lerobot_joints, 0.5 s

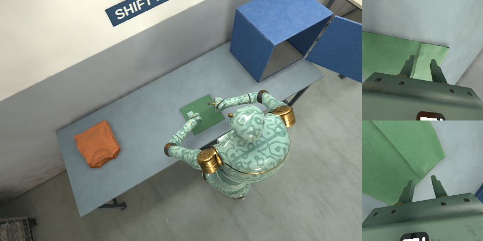R joints 50 24 -79 98 54 -104 -137, 469 -102 82, 45 -12 -88, 78 -43 46, 44. L joints 52 33 -82 101 51 -86 10, 477 132 73, 46 0 -89, 89 2 46, 41. Torso joints 419. Base. Camera -120 364 1547, 39 -10 -92, -48 -87 -11
{"right_j1.pos": 49.7, "right_j2.pos": 23.7, "right_j3.pos": -78.7, "right_j4.pos": 98.2, "right_j5.pos": 54.1, "right_j6.pos": -104.0, "right_j7.pos": -137.3, "right_grip.pos": 40, "left_j1.pos": 52.0, "left_j2.pos": 32.9, "left_j3.pos": -82.0, "left_j4.pos": 100.7, "left_j5.pos": 51.2, "left_j6.pos": -85.8, "left_j7.pos": 10.1, "left_grip.pos": 37, "t1.pos": 418.9, "forward.pos": 0.0, "left.pos": 0.0, "turn_left.pos": 0.0}

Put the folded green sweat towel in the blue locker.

{"right_j1.pos": 47.1, "right_j2.pos": 22.9, "right_j3.pos": -72.9, "right_j4.pos": 97.3, "right_j5.pos": 55.8, "right_j6.pos": -104.3, "right_j7.pos": -123.1, "right_grip.pos": 43, "left_j1.pos": 53.1, "left_j2.pos": 32.1, "left_j3.pos": -81.5, "left_j4.pos": 98.7, "left_j5.pos": 55.5, "left_j6.pos": -85.6, "left_j7.pos": 7.4, "left_grip.pos": 40, "t1.pos": 418.9, "forward.pos": 0.0, "left.pos": 0.1, "turn_left.pos": 0.0}
